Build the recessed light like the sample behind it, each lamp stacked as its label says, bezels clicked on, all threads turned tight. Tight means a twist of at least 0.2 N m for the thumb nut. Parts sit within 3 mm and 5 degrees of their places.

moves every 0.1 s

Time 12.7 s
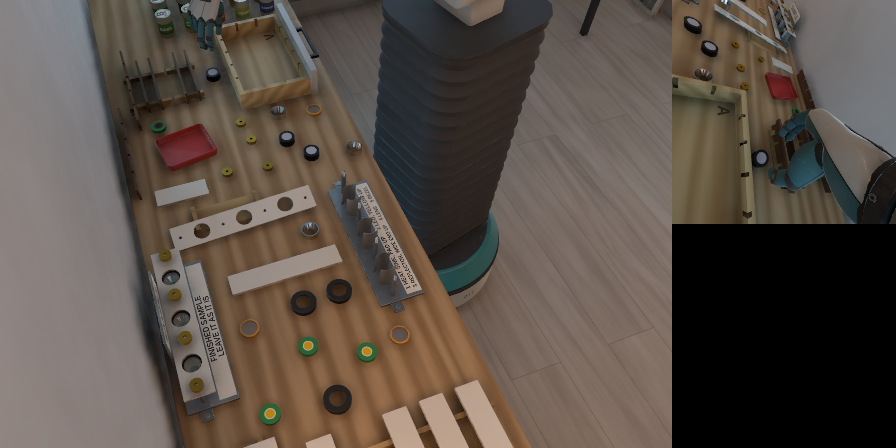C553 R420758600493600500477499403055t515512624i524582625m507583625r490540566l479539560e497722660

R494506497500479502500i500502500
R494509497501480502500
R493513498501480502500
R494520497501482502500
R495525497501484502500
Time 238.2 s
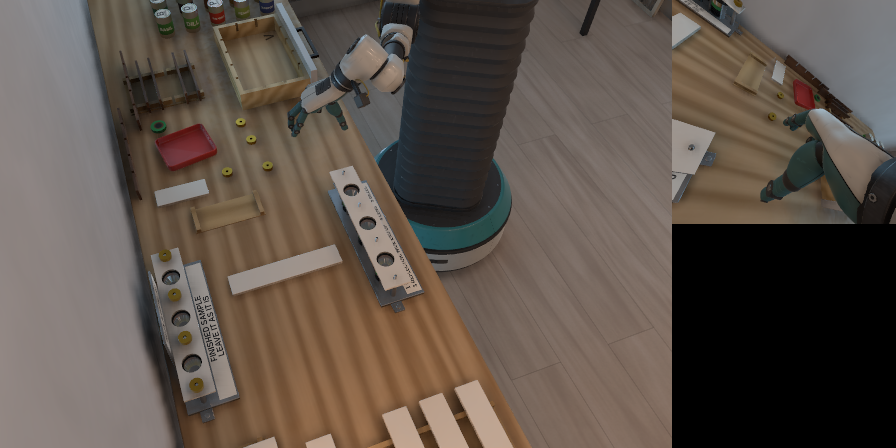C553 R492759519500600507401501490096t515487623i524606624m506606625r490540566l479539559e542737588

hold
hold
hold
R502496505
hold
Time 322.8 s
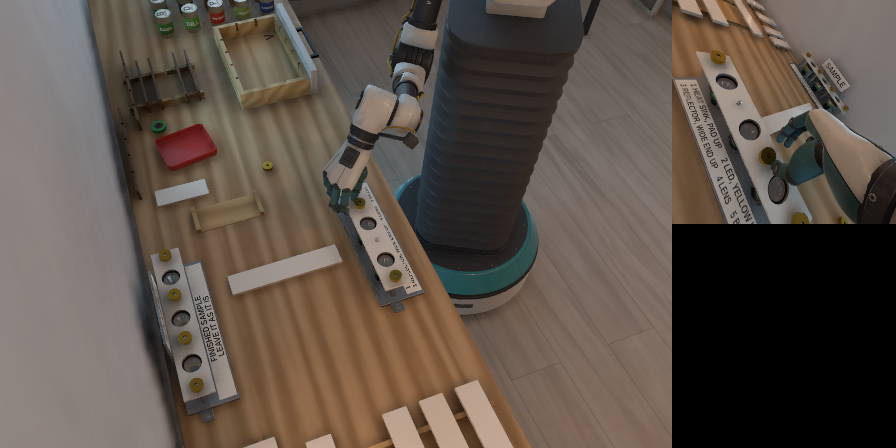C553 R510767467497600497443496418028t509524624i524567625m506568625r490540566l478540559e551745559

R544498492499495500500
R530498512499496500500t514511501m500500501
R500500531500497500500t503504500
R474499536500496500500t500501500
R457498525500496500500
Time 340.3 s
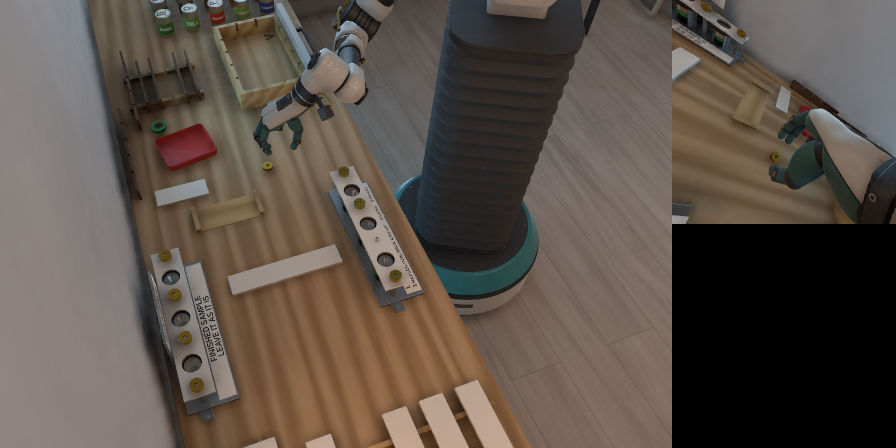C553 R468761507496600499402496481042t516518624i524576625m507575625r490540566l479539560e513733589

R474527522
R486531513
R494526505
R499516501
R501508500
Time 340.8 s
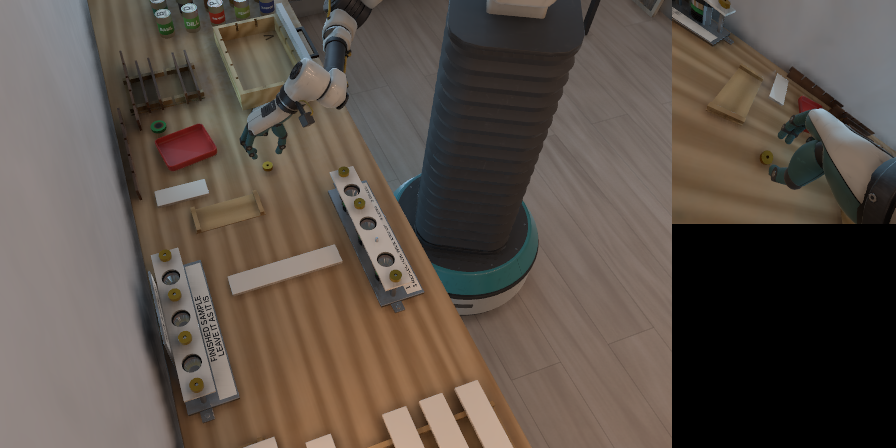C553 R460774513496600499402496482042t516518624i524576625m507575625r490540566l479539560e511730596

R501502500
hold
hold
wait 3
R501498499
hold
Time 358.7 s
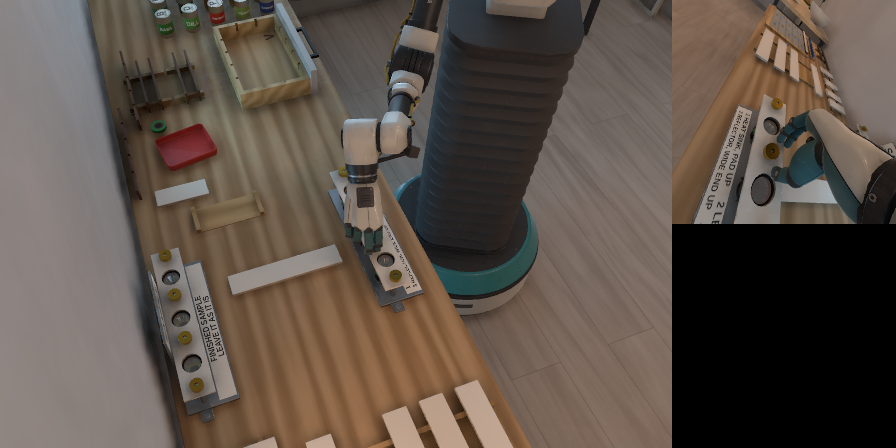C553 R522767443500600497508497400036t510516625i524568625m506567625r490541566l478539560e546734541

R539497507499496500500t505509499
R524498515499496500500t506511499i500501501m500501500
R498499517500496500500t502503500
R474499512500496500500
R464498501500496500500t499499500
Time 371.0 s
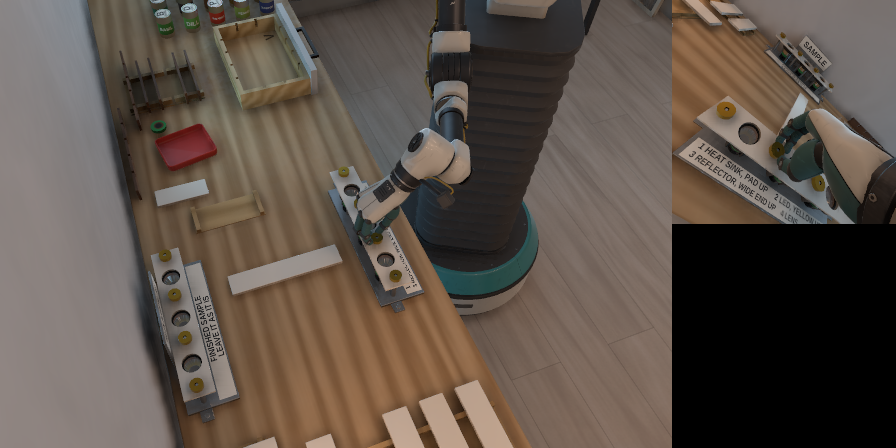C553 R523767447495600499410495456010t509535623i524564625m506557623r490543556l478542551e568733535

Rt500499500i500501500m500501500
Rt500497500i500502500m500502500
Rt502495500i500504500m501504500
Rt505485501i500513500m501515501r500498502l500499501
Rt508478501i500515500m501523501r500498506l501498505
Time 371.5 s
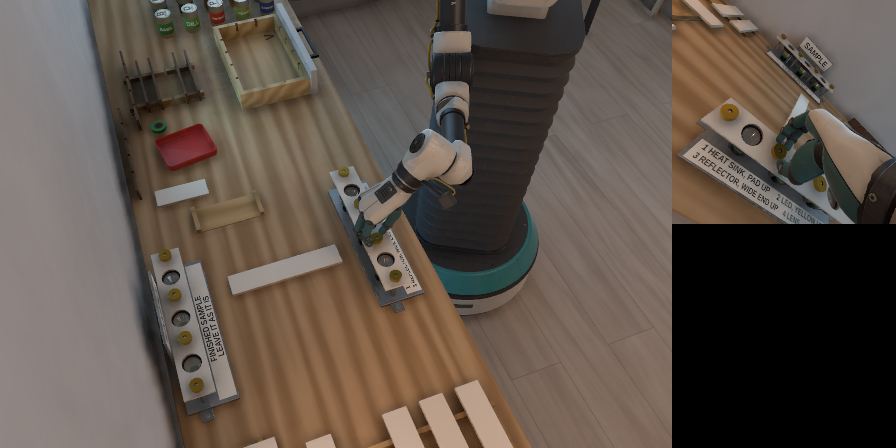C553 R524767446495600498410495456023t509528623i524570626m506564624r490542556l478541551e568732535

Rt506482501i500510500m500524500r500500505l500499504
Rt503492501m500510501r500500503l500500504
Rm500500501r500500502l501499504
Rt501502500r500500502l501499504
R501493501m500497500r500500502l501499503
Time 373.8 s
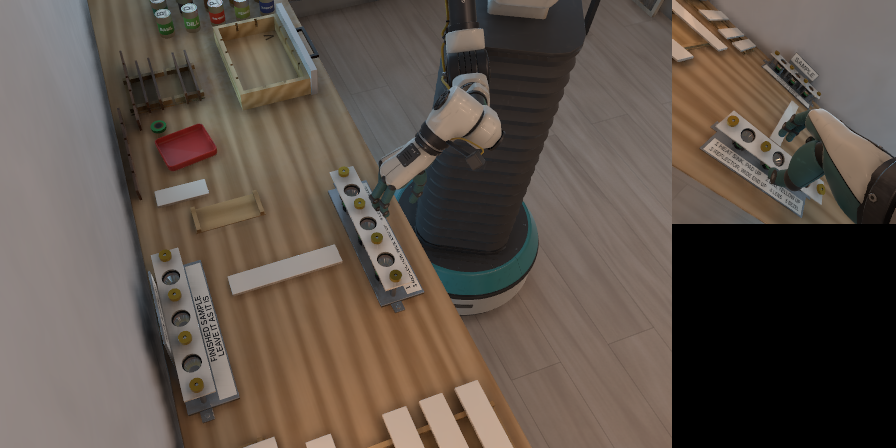C553 R533744449496600498410496456051t515514624i524580626m506580625r490540566l479539559e576729532

done
